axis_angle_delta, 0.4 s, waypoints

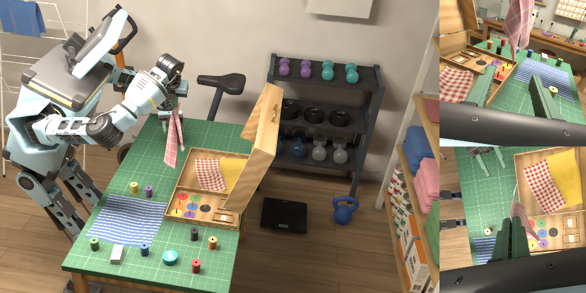R 530 -93 421, -3 39 -92, 100 8 0, 1. L 472 76 183, 31 -95 -10, -95 -31 -1, 49. Base. Camera 916 -1549 1280, -11 81 -57, 98 17 4

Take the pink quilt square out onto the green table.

right position: 0.0 0.0 0.0; gripper: 0.0
left position: 0.4 -1.4 -0.1; rotation: 0.00 0.01 -1.00 0.3; gripper: 4.8
base: 0.0 0.0 0.0
